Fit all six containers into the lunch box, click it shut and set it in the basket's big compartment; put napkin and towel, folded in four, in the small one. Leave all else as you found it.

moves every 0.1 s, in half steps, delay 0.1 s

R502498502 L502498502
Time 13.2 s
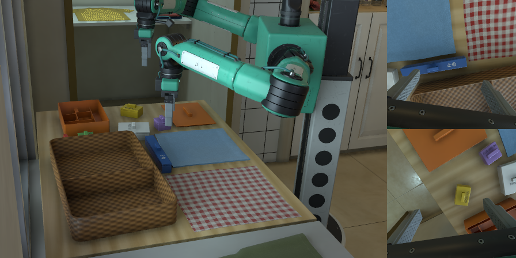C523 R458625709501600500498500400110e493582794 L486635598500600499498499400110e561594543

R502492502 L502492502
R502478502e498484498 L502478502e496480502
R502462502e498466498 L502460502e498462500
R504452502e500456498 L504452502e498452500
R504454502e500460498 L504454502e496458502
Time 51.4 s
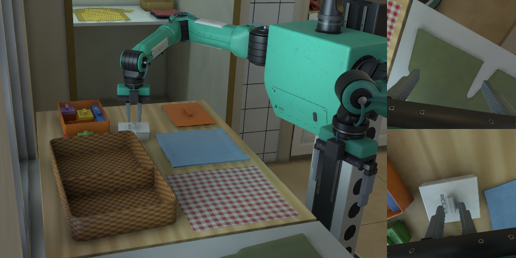C523 R453665652500600500599500512025e491596737 L580622475500600499557499418110e672582473

R502520500
R502518500
R500510500
hold
hold
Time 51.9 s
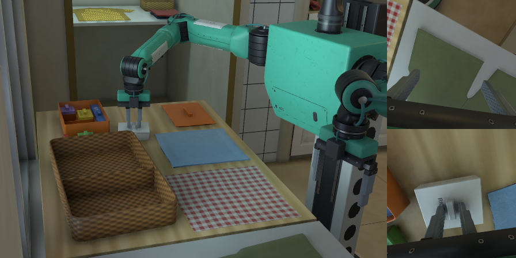C523 R453669652500600500599500512025e490596736 L580622475500600499557499418110e672582473

hold
hold
R502500502500500500475
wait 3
R502488500
R502468500
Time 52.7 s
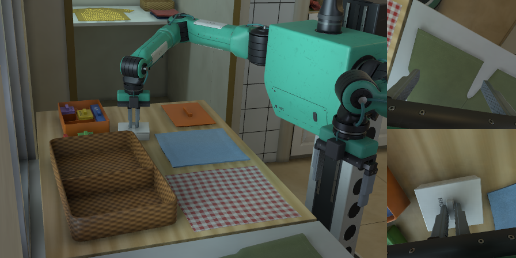C523 R453669652500600500599500512011e490596736 L580622475500600499557499418110e672582473

R500442500
R496422502
R484422502500498502500
R464438504500494502500e490486488
R438462503502492500500e480486476
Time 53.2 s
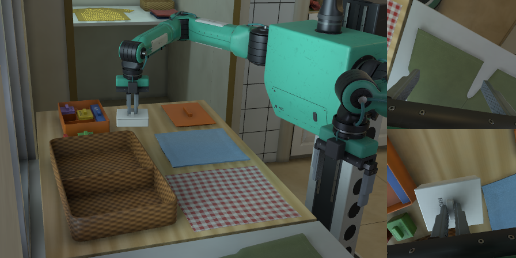C523 R450652652500600499599500514011e490594737 L580622475500600499557499418110e672581473

R414480505502488500500e470490464
R400492505500486500500
R396496507500486502500
R396500507500486502500
R398502507500486502500
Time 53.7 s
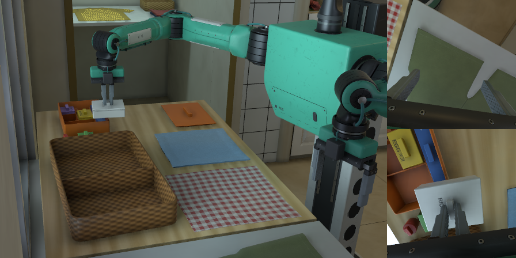C523 R424649654501600500597499525011e481592726 L579622475500600499557499418110e672582473

R414504505500488502500
R438504503500490502500
R464502504
R486498502
hold
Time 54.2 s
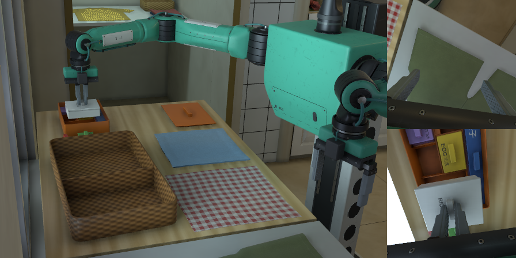C523 R406651655500600500594500534011e476593717 L579622475500600499557499418110e672582473

hold
hold
R498510500502498500500
R492520498
R494522498
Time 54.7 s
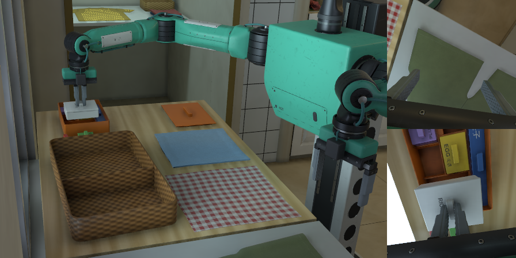C523 R405653654500600501594500534011e475593716 L580622475500600499557499418110e673582473

R500520500
R502520500
R502518500e498502496
R502518500e496502494
R502518500e498502496
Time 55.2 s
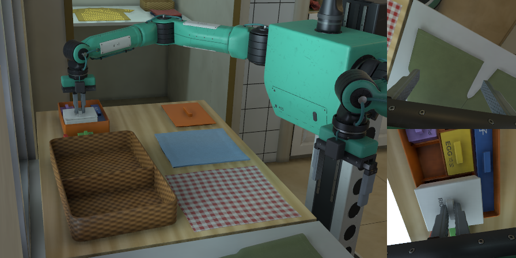C523 R405659654500600500594500534011e475594715 L580622475500600499557499418110e673581473

R502520502
R502518500
R502518500
R502518502
R502518502
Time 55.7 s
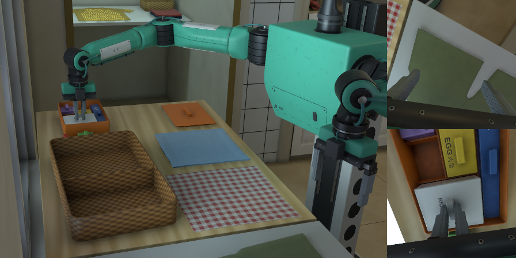C523 R405666654500600501594500534011e475596715 L580622475500600499557499418110e672581473

R502516500
R502508500
hold
hold
R500500502500500502510
hold
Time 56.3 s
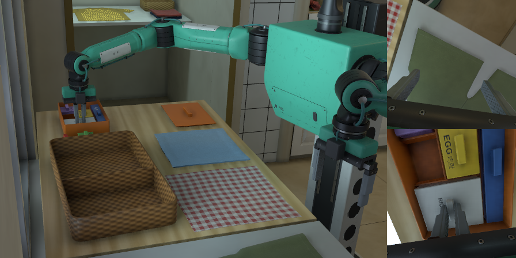C523 R405668654500600500594500534011e475597715 L580622475500600499557499418110e672581473

hold
hold
R502488500
R502468500
R504448498
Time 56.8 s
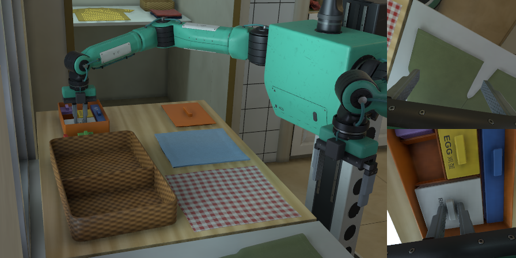C523 R405667654500600500594500534021e475596715 L579622475500600499557499418110e672581473

R506434492
R514440476500500500517
R522464456
R529490438500502498500
R535512426500504498500e484496464
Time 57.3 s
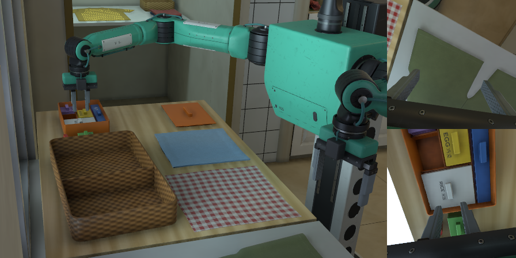C523 R408654647499600500594501534038e474593713 L580622475500600499557499418110e672581473

R535520430
R528514448500502500500
R518508468
hold
hold
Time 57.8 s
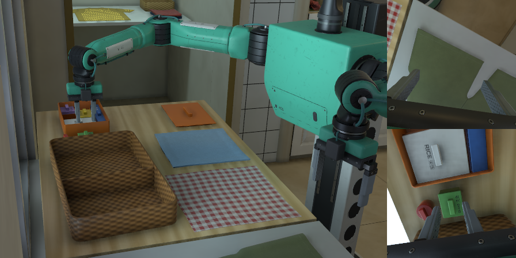C523 R415658633500600501595500532038e471593707 L580622475500600499557499418110e672581473

hold
hold
R502510492498500500487
R504522484
R504526484
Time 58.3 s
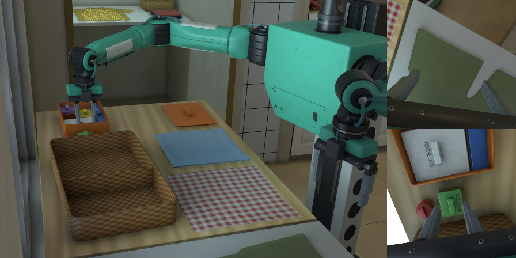C523 R415660632500600500595500532025e471594706 L580622475500600499557499418110e673581473

R502526488500500502500
R502526494
R502524498
R502520500
R502518500
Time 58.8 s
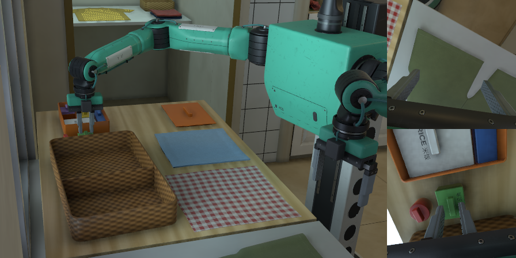C523 R415667629499600500595501532025e470597704 L580622475500600499557499418110e673581473

R502510500
hold
hold
R500498502500500500475
hold
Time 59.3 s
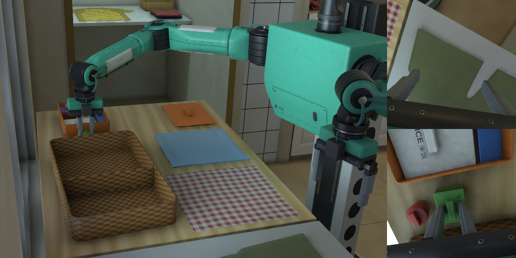C523 R415669629500600500595500532021e470598704 L580622475500600499557499418110e673581473

hold
R502498502
R502494502
R502476502
R502452500
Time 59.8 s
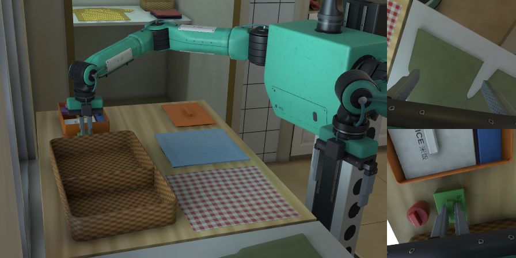C523 R415667629500600500595500532011e470597704 L580622475500600499557499418110e673581473

R500430504
R498420510
R490432528
R478450550
R465474574
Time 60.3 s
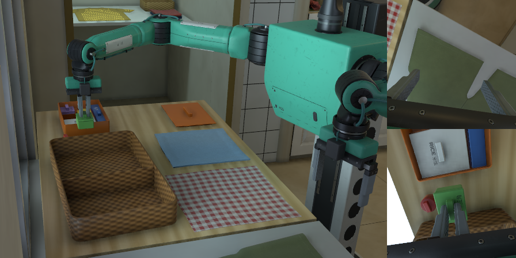C523 R413650635500600500595501532011e472592708 L580622475500600499557499418110e673581473

R459490592500498500500e516494532
R455498600
R455498598
R457502596502498500500
R459504590
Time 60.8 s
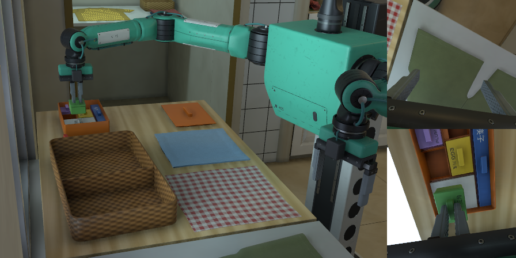C523 R400649661500600500594500534011e476592717 L580622475500600499557499418110e673581473

R467504570
R480504548
R490500524
R498498508
hold
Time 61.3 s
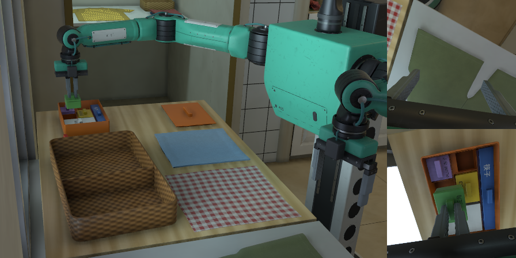C523 R394651672500600500594500534011e476593718 L580622475500600499557499418110e673581473

hold
R490506496500498500500
R478514492
R482520494
R494520498
R500518500
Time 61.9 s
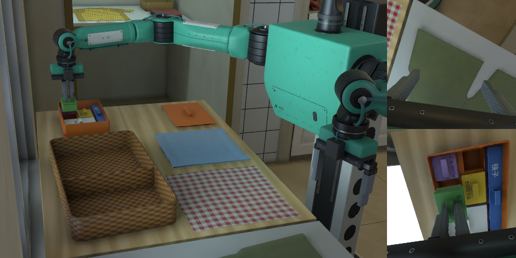C523 R391655671500600500594500535011e474594714 L579622475500600499557499418110e672581473

R502518500
R502520500
R502522500
R502520500
R502520500
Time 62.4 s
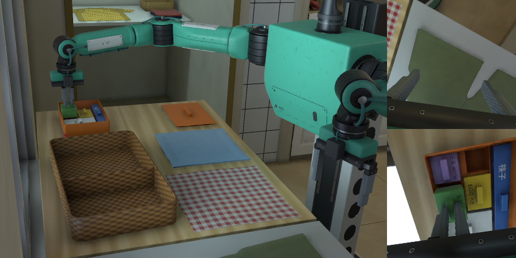C523 R391661671500600500594500535011e474596713 L579622475500600499557499418110e673581473

R502520500
R502520500
R502518500
R502518500
hold
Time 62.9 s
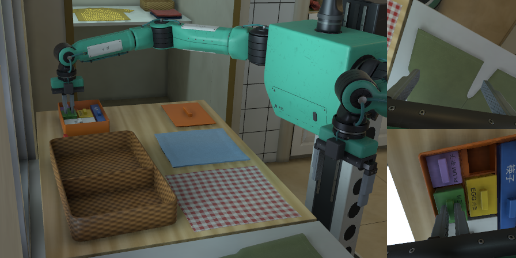C523 R391667671500600500594500535011e474598713 L580622475500600499557499418110e673581473

R502500502
hold
hold
R502498500500500500510
hold
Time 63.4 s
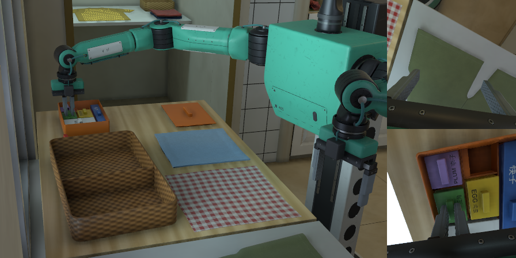C523 R391668671500600500594500535012e474598713 L580622475500600499557499418110e673581473

hold
hold
R502494500e496492494
R502478500
R502456500
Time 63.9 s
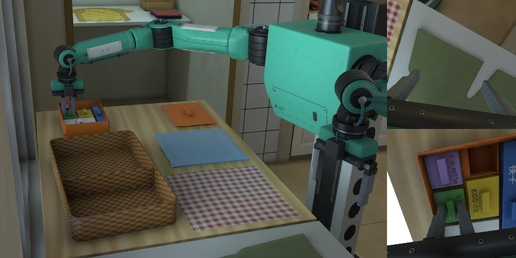C523 R391666671500600500594500535021e474597713 L579622475500600499557499418110e672581473

R504438494
R506430484500500500517
R508448464500498500500
R513472442500494500500
R517494422500492500500
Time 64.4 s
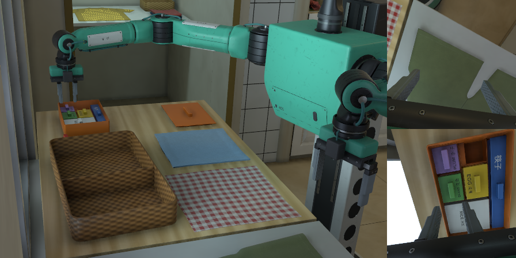C523 R392653663500600500593500537038e473593711 L580622475500600499557499418110e673581473

R519506408500492500500
R521512402500492500500
R521512400500492500500
R519512404500492500500e479500444
R519510410498492500500
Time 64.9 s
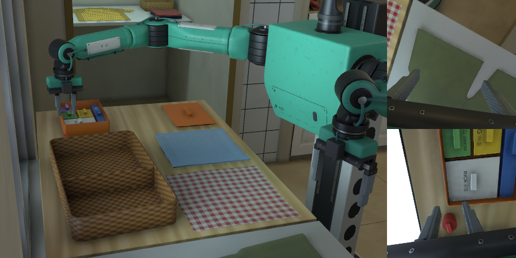C523 R397656637500600501590500544038e468594698 L580622475500600499557499418110e673581473

R515508432
R510506456500496500500
R506502478
hold
hold
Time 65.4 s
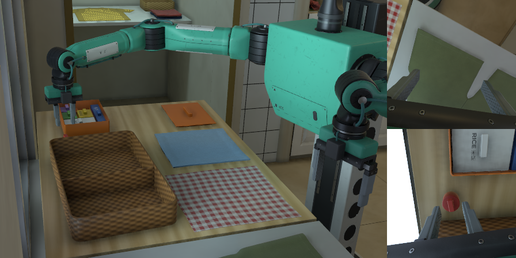C523 R400658626500600500589500547038e466594691 L580622475500600499557499418110e673581474

hold
hold
R502510494500500500487
R504522486500498500500
R506528484
R506526488500498502500
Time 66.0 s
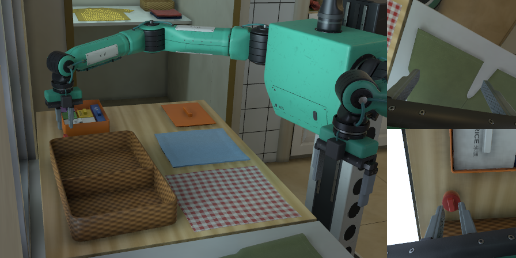C523 R400662623500600500588500547025e465596689 L580622475500600499557499418110e673581474

R504524494
R502522498
R500522500
R500518502
R502510502
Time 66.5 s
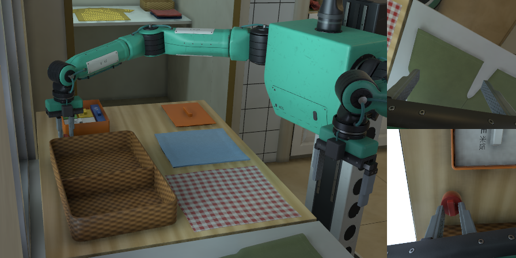C523 R400669622500600500588500548025e465599688 L580622475500600499557499418110e673581474

hold
hold
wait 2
R502498502500500500475
hold
hold
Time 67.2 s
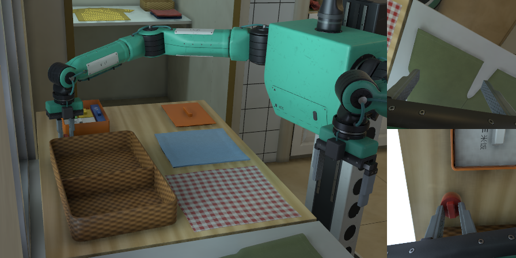C523 R400669622499600500588500548012e465599688 L580622475500600499557499418110e673581474

R500498500
R500494500
R502476500
R502454502
R502432506
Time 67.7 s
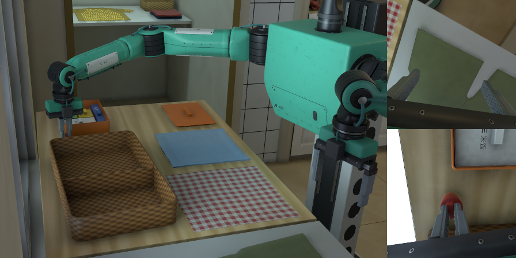C523 R400666622499600500588500548011e465597689 L579622475500600499557499418110e673581474

R502420512
R502432528500502500500
R502450550500504500500
R499472578498504498500
R499488598498506498500
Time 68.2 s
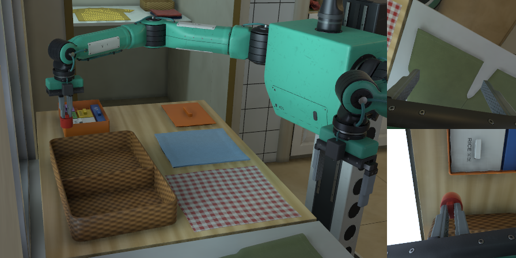C523 R400649630499600500589501546011e468592698 L580622475500600499557499418110e673581474

R499498608500506500500e525496566 Le496498500
R499500608500506500500
R499498606500506500500
R499496608502508500500
R499498608502508500500
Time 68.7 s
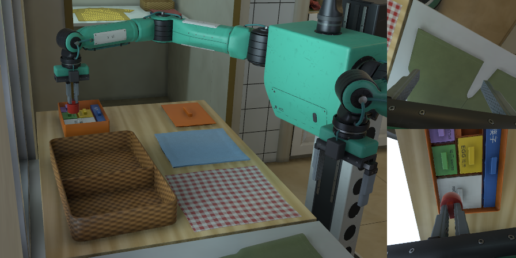C523 R399649660500600500591501541011e476592717 L580622475500600499557499418110e673581474

R499500606500506500500
R501502604500506500500
R501504598500506500500
R499504576500504500500
R500504552500504500500
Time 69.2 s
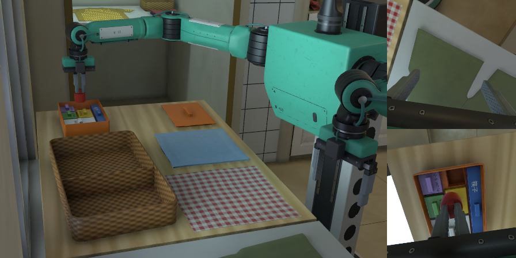C523 R399650688500600500594500535011e484593729 L580622475500600499557499418110e673581474

R502502526
R502498508
hold
hold
R506510502
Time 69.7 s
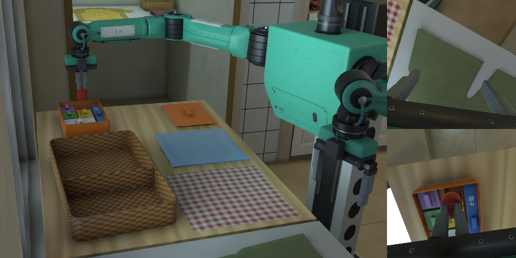C523 R399650692500600500594500534011e485593730 L580622475500600499557499418110e672581474

R508522504502500500500
R508524504e500498498
R504520502 Le498500498
R502518500
R504520500
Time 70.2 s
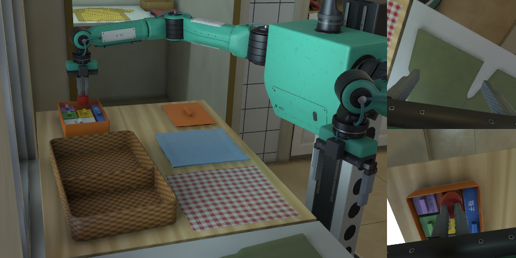C523 R400657693500600501594500534011e485594730 L580622475500600499557499418110e672581474

R502520500
R502520500
R502518500
R502518500
R502520500
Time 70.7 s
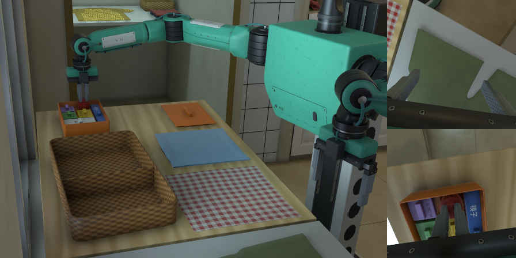C523 R400663693500600501594500534011e485595730 L580622475500600499557499418110e672581474

R502520500
R502518500
R502516500
R502510500
hold
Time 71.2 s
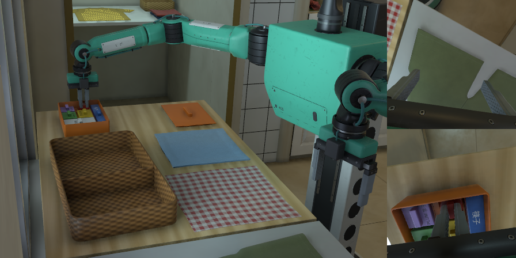C523 R400668693500600501594500534011e484596729 L580622475500600499557499418110e672581474

hold
hold
R502498500
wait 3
R502498500500500500510
R502498500500500500508
hold
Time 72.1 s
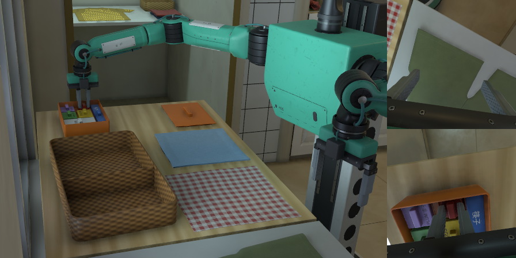C523 R400668693500600501594500534018e484596729 L579622475500600499557499418110e672581474

hold
R502490500
R502470500
R506446500500500500519
R516430502
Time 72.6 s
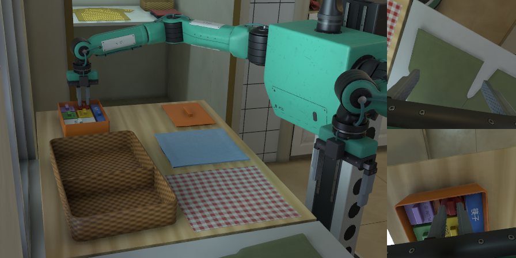C523 R400662693500600501594500534027e485595730 L579622475500600499557499418110e672581474

R534430504
R560450509
R582472513
R600488515498502500500
R608494515
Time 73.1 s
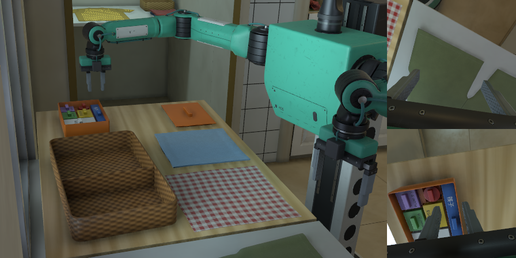C523 R417651695499600501594500534038e498594744 L580622475500600499557499418110e672581474

R612496515
R612496513
R614498515500502498500e580508547
R614498515e584512543
R612496515e584512539
